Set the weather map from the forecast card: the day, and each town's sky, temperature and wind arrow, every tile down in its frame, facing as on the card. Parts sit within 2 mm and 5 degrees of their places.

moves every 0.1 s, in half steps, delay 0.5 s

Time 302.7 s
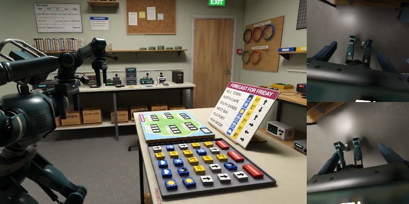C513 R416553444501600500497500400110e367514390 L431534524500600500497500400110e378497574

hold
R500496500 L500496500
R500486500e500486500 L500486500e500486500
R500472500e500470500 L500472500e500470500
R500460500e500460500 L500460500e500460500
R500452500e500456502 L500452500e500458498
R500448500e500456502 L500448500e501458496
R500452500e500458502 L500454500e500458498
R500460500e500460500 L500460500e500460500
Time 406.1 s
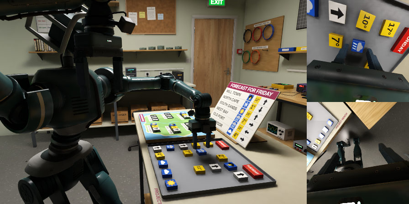C513 R473518363501600500460500408110e407480332 L554601454500600500598500518050e521531520

hold
L500500500500500500482
hold
hold
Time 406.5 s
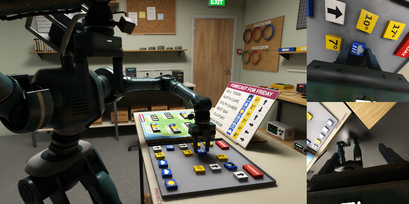C513 R473518363501600500460500408110e407480332 L554605454500600500598500519045e521533520

hold
hold
hold
L500490500
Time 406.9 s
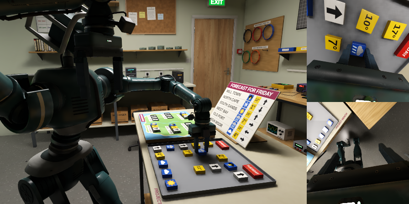C513 R473518363501600500460500408110e407480332 L554605454500600500598500519036e521533520

L500480500e499482504
L499466504
L496458509
L493454529
L490458555
L483472584502502500500
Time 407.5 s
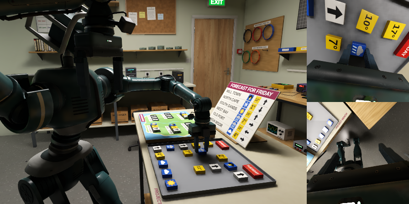C513 R473518363501600500460500408110e407480332 L554604454500600500598500519035e521533520

L480484606
L477494618
L477498622
L477500622500502500500
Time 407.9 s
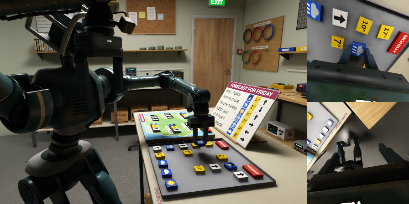C513 R473518363501600500460500408110e407480332 L554595459500600500598500519035e520528523

L476500624
L477502622
L477502622
L477500622
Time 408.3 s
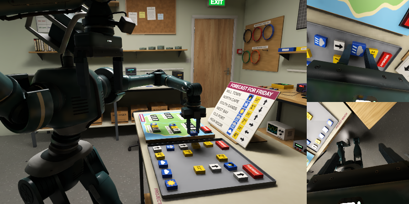C513 R473518363501600500460500408110e407480331 L549592482500600500598500518035e510528541

L476500624500502500500
L476500624
L476502624e425510524
L477502622e434514518
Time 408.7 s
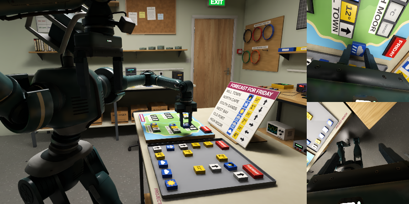C513 R473518363501600500460500408110e407480331 L544592508501600500598499518035e492530559

L477500620e444510514
L475500621502502500500e451508509
L474500623
L477500622
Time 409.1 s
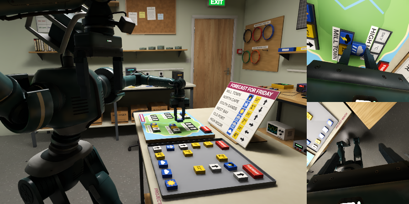C513 R473518363501600500460500408110e407480331 L539591535501600500599499517035e474531568

L477500622
L477502622500502500500e487502501
L478502616e500504500
L481506600e508502500
